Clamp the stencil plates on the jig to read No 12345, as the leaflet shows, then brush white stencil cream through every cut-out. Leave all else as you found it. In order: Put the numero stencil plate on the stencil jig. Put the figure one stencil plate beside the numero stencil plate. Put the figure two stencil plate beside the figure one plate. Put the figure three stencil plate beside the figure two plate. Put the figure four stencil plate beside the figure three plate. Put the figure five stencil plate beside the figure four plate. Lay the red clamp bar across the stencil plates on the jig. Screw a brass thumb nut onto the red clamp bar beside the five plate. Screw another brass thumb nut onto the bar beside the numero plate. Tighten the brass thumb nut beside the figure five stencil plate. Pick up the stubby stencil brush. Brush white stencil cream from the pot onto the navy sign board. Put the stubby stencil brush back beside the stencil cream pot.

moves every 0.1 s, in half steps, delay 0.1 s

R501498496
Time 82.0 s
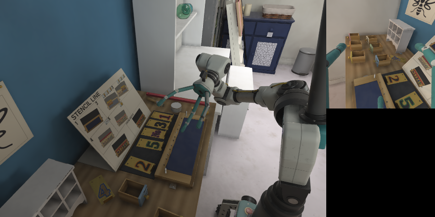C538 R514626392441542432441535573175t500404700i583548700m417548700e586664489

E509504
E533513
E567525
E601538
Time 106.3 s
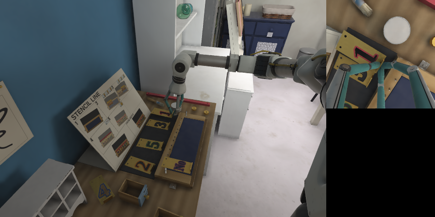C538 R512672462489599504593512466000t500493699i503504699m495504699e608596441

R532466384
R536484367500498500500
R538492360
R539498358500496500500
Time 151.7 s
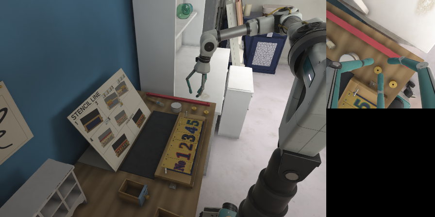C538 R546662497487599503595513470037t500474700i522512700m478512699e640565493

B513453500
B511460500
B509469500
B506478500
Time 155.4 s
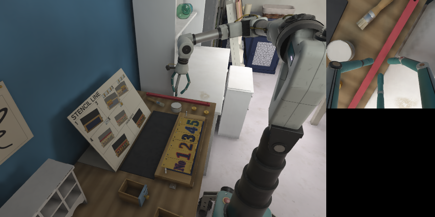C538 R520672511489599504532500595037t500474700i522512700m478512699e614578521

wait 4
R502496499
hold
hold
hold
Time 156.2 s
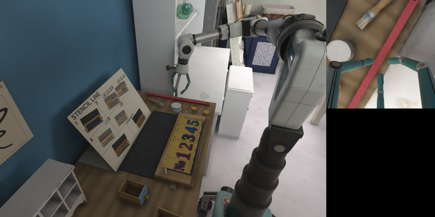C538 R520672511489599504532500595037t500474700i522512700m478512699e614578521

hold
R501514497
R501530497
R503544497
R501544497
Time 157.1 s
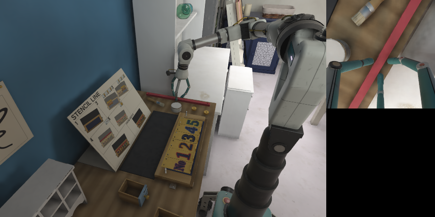C538 R521681511489599504532500595037t500474700i522512700m478512699e613581521

hold
Rt500503500i497498500m501499501
Rt500505500i495497500m503498501
Rt500505500
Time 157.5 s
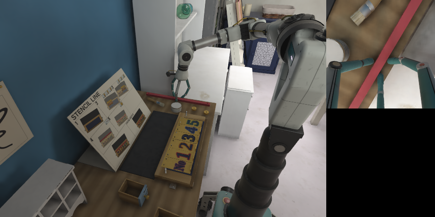C538 R521682511489599504532500595036t500475700i521512700m479512699e613581521

Rt500505500i495497500m504498500
Rt500500499i495497500m504498500
Ri495497499m504498500
Ri494496499m499500500
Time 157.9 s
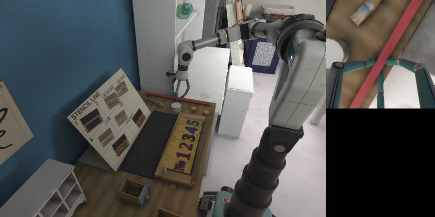C538 R521682511489599504532500595028t500479700i516510700m482511699e612581521

Rt500499500i495496499
Ri495496500
Ri496496500
Rt500503499i497497498m503498500
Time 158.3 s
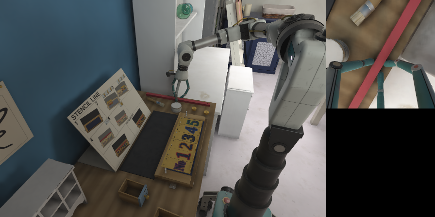C538 R520682511489599504532500595025t500476699i511508700m483510699e612581521

Rt500508498i493494496m508495498
Rt500509498i492494496m509494498
Rt500509498i492493496m506496498
Rt500509498i493492497m502497499
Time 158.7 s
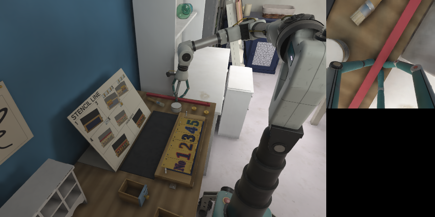C538 R521682511489599504532500595018t500478699i508507699m489508698e613582521

Ri495492497
Rt500508498i496491497m501496499
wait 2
R501480497i497490498
R501458497
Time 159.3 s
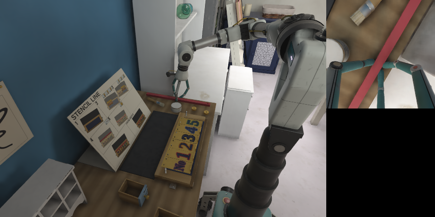C538 R521682511489599504532500595018t500478699i507507698m489507698e613582521

R500428496
R502410493
R499402481500506500500i497490498m500496500
R499408462500514500500
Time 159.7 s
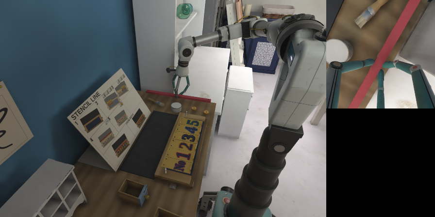C538 R521674511488599504532500595018t500477699i507506699m489507698e614579521

R497434429500528500500
R496462401500540500500e468496499
R494484381500548500500i493494496m505497498
R494494374500552500500
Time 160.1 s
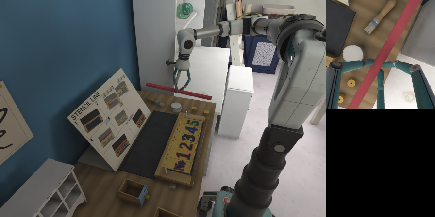C538 R520662503489599505543500590018t500477699i507506699m488507698e613576522

R495496372500554500500
R495498372499554498500i496492498m502497499
R496498374499554498500
R495498376499554498500t500509498i499491498m501497499
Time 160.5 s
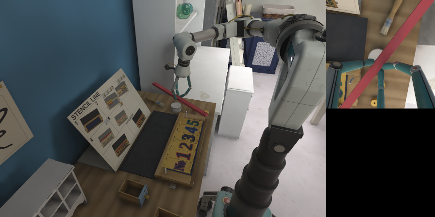C538 R519662483491599508568500574016t500477699i504507698m491506697e603579520

R496496378500554500500
R496496380500554500500
R496498384500552500500
R495498387500552500500
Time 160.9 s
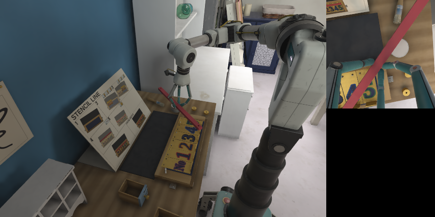C538 R519662464494599510586500550016t500477699i505507698m491506697e588585516

R495498389500552500500i498490498m499497500
R496498391500554500500
R495498393500554500500
R496498395500554500500e425528442
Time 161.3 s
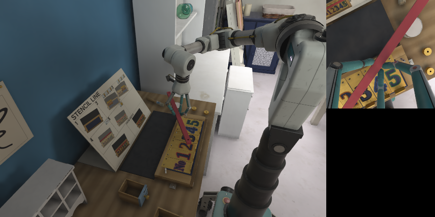C538 R518662446497599512597500524016t500477699i505506698m490506697e574591507

R496498395501554502500e424510443
R496498395501552502500i499490498m499498500e420488444
R495496400501550502500e422480445
R496498408500546500500e435492445
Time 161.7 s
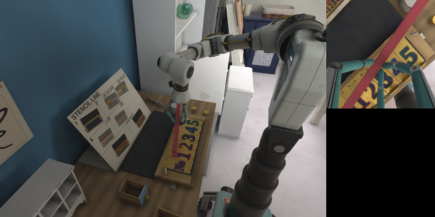C538 R517662430501599512600500494016t500477699i505506698m490506697e560594497

R499502428498536501500e456504456
R499506451498526501500
R501506474
hold
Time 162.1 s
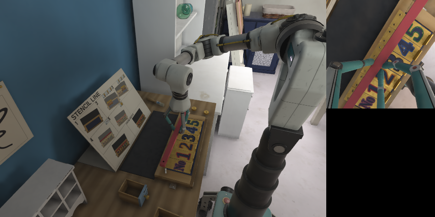C538 R516662417503599512596501472016t500477699i505506698m490506697e551594489

hold
hold
hold
R503502497500498500500
R504506499501494502500
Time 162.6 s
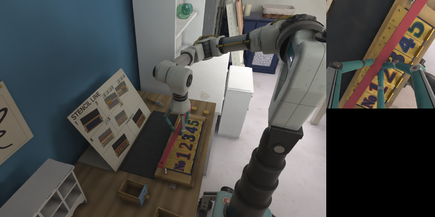C538 R516663416503599511595501469016t500477699i505506698m490506697e551594488

R504508499501492504500
R504508499501490504500t500510497i499491498m498497500
R504508499501492504500
R506508498501492502500
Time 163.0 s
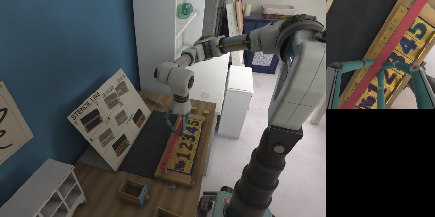C538 R517665416501599512596502473016t500477699i505506698m490506697e551595489

hold
hold
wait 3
R499498498501500502500
hold
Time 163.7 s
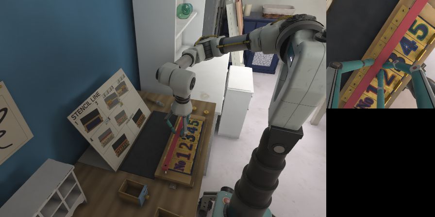C538 R517666416500599512597503476016t500477699i505506698m489506697e552595489

hold
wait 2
R501500497497500499500
hold
R501502497
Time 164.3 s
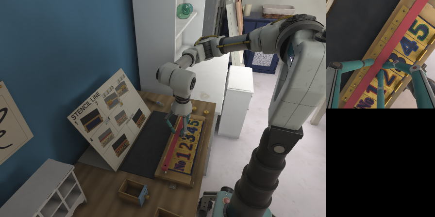C538 R517666416499599512597503476016t500477699i505506698m489506697e552595489

R499504498
R499506498
R501508497500498500500
R502510499
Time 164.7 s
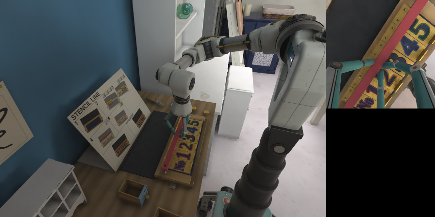C538 R517667416500599511597503476016t500477699i505506698m489506697e552595489

R501512497
R501514497500500500500
R501514497
R501514497
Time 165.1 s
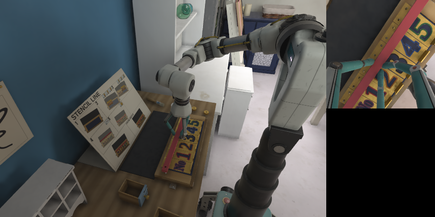C538 R517669416500599511597502477016t500477699i505506698m489506697e553596489

R501514497
R501514497
R501512497
R501512497
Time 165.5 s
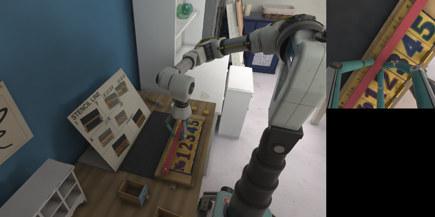C538 R517671416500599510597502477016t500477699i505506698m489506697e553597489

R501512497
R501510497
R501506497
hold
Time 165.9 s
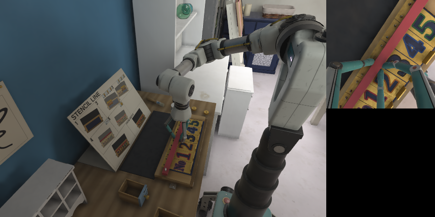C538 R517674416500599510597502477016t500477699i505506698m489506697e554599489

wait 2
Rt500505499i500496499m499498500
Rt500501500i500500501m501500500
Rt500499500i501500500m499501500
Rt500498500i502500500m498501500
Rt500498500i503501500m497501500
Rt500498500i503501500m497501500
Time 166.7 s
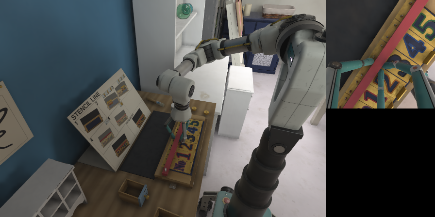C538 R517674416500599510597502477019t500475699i506508698m489507697e554599489

Rt500496500i510504500m492504501
Rt500497500i513505501m492504502
Rt500499500i511504501m493504502
Rt500503500m493504502
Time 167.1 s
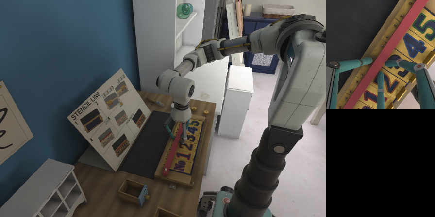C538 R517674416500599510597502477033t500471699i516511699m483510698e554599489

R501490497m493504502
R501470497i501500500m493504502
R503450501500496500500i499499500m499501501
R505434509500488500500t500501500i501500500m501499499
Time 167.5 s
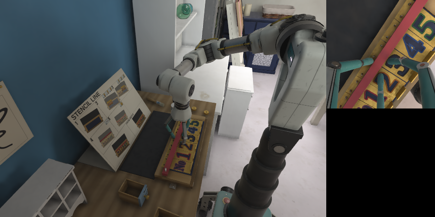C538 R517673416500599510597502477040t500474699i521513699m476513700e554598489

R512440527500470500500
R522460549500444500500i501500500
R532480576502420499500
R542492596502398499500
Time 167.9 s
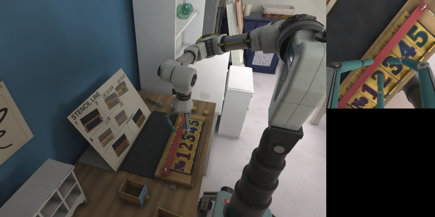C538 R518664420498599510599503490038t500475699i522513699m478512699e555592494

R548496612502384499500
R551496622500372500500
R553498627499366498500
R553498626500364496500e661432579
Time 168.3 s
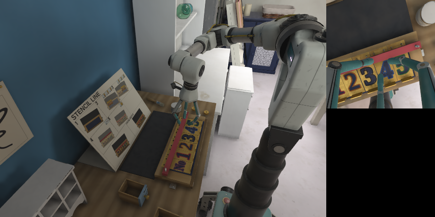C538 R525663437493599508587502548038t500475699i522513699m478513699e572584509

R550498624502366493500e653430563
R547496621503366490500e643438548
R544496620503368490500e633452532
R543498616503374490500
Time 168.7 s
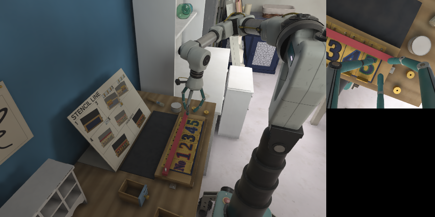C538 R533663457492600502531501595038t500475699i522513699m478513699e596574520

R540498609503382490500
R537502595503396490500
R530510576501414491500
R521532552502438493500
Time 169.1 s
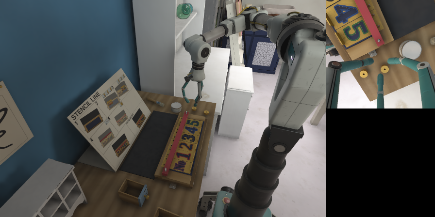C538 R540663475497600500466499594038t500475699i522513699m478513699e613569523

R514548531503460497500
R507556514
R504546505
R502530499500498500500
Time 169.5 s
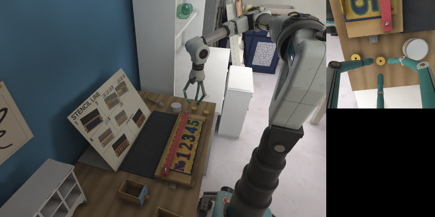C538 R543670483500600500441500581038t500475699i522513699m478513699e617570523

hold
hold
hold
hold
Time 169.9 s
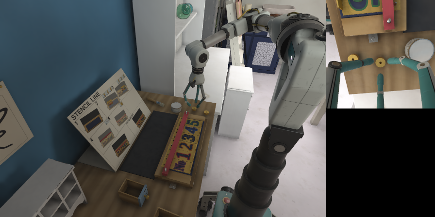C538 R543674483500600500440500580038t500475699i522513699m478513699e616571523

R501508497
R501518497
R502530499
R501536497
R501534497
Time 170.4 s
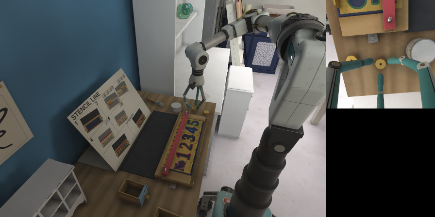C538 R543677483500600500440500580038t500475699i522513699m478513699e616572522

R501526497
R501516497
R501506497
hold
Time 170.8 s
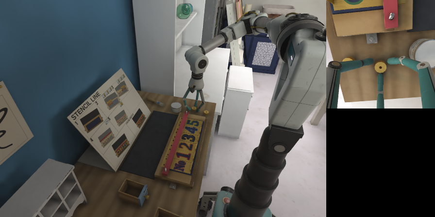C538 R543682483500600500440500580038t500475699i522513699m478513699e614574522

hold
Rt500504500i496498500m504498500
R501498497
Rt500504500i496498500
Rt500504500i496498500m503498500
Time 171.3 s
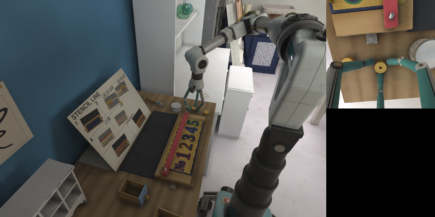C538 R543682483500600500440500580031t500478699i519511699m481511699e614574522

Rt500504500i496498500m503498500
Rt500504500i496498500m503498500
Rt500499500i500499500m504498500
Rt500504499i494496498m505497499
Rt500510497i488493495m511494496
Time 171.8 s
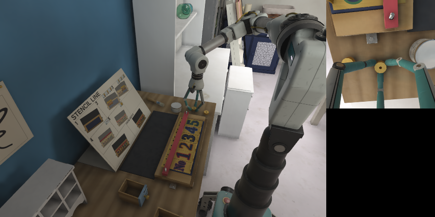C538 R543682483500600500440500580025t500481699i516509700m484509699e614574522

Rt500513496i485492494m513493495
hold
Ri486491495m513492495
hold
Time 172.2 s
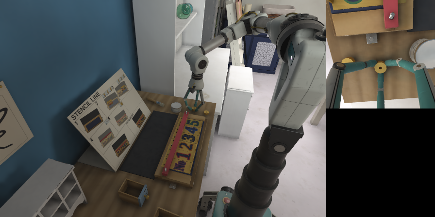C538 R543682483500600500440500580021t500483699i514509699m485509699e614574522

Ri486490495m514491495
hold
Rt500512496m515491494
R501494497i485490494
R501478497m515490494e505484502
R501456497i484489494e514480503
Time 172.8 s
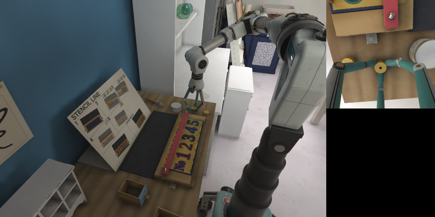C538 R543682483500600500440500580021t500483699i514509699m485509699e614574522

R501424497e523470504
R500402496500496500500
R494398485500482500500
R485412471502462499500
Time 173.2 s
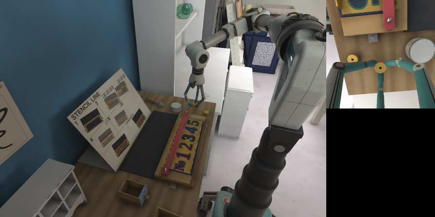C538 R543673483500600500440500580021t500483699i514509699m485509699e617570523

R474444452502434499500
R462470437502410499500
R459488428499396498500
R456494427499392498500e418500492
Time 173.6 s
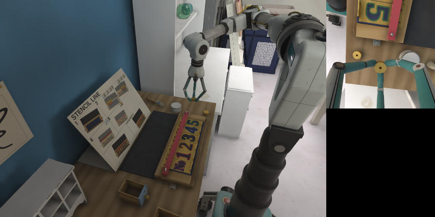C538 R539662477499600500419499558021t500483699i514509699m485509699e612568523

R460496432500400500500
R465498438500410500500
R472502448501428502500
R478506459500444500500i486489494
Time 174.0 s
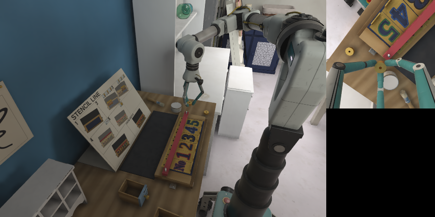C538 R533661466500600500400500505021t500483699i514509699m485509699e599568521

R486514473500464500500
R492522484500480500500
R497520492
R500510496501496502500
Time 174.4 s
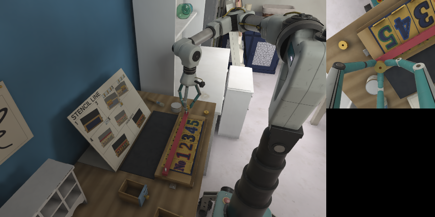C538 R529663461500600500402500480021t500483699i514509699m485509699e592569520

hold
hold
R501498497500500500500
hold
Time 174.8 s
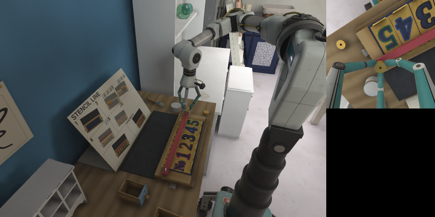C538 R529665461500600500402500478021t500483699i514509699m485509699e592570520

R501500497
R502502499
R502506499m515489493
R502508499
R501508497
R501508497
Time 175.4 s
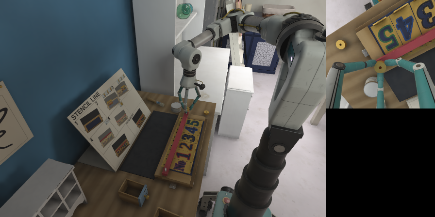C538 R529666462500600500402500478021t500482699i515508699m485508698e592571519

R501508497
R501510497
R501510497
R501510497
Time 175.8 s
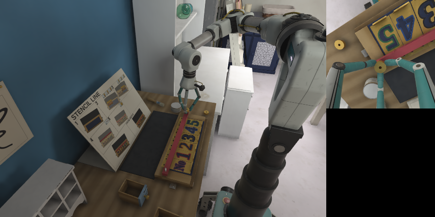C538 R529668462500600500402500478021t500483699i515508699m485508698e592571519

R501508497t500513496m514490494
R501506497
hold
hold
